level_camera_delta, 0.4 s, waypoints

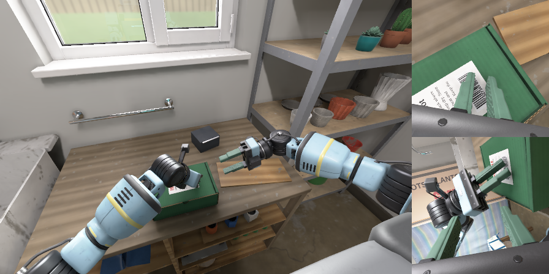R 66 441 388, -93 27 -25, 26 96 7, 60. L -46 532 406, 28 81 51, 88 0 -48, 18. Base. Camera 627, 0 63 78, 100 0 0

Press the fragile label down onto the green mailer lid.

R500500501500500500500 L495473495499500500508 B500500500
